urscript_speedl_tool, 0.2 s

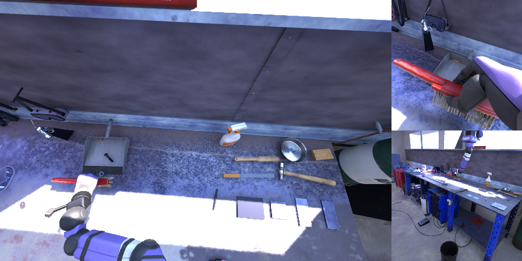R -557 731 11, -47 88 10, -2 -13 99, 30, tips 14 20 122, 18 65 123, 3 64 122, -12 63 120, -28 93 103. Base. Head 5 69. Camera 1712, 0 93 36, 100 0 0

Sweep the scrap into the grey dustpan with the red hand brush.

speedl(in_tool([-0.007, -0.065, 0.120, 0.01, 0.10, -0.02]), a=5)
rq_move(215)
set_thumb([0.000, 0.000, 0.000])
set_index([0.000, 0.000, 0.000])
set_middle([0.000, 0.000, 0.000])
set_ring([0.000, 0.000, 0.000])
set_little([0.000, 0.000, 0.000])
set_base([0.000, 0.000, 0.00])
set_head([0.00, 0.00])
